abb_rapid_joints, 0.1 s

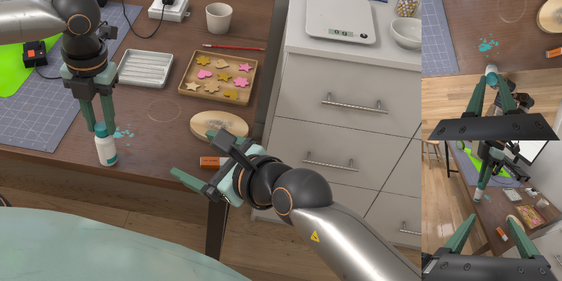R joints 98 -2 -99 84 -62 23 -43, 371 278 146, -6 87 -49, 92 24 30, 73. L joints 45 109 -42 117 104 -88 -120, 283 464 98, 0 -1 -100, 72 -70 0, 25. Torso joints 193. Camera 139 -69 632, 41 54 -73, 83 -56 4
T_ROB_R: MoveAbsJ [97.5,-2.5,-98.6,83.9,-61.6,23.2,-43.0], vmax, fine, tool0;
T_ROB_R: g_MoveTo 73.4;
T_ROB_L: MoveAbsJ [45.3,109.0,-41.6,117.3,104.4,-88.5,-120.3], vmax, fine, tool0;
T_ROB_L: g_MoveTo 25.5;
Set_torso [192.9];

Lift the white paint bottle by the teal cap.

T_ROB_R: MoveAbsJ [98.7,-3.0,-102.4,85.6,-63.0,15.4,-36.6], vmax, fine, tool0;
T_ROB_R: g_MoveTo 74.0;
T_ROB_L: MoveAbsJ [45.8,108.8,-40.2,116.8,105.1,-90.3,-122.8], vmax, fine, tool0;
T_ROB_L: g_MoveTo 0.2;
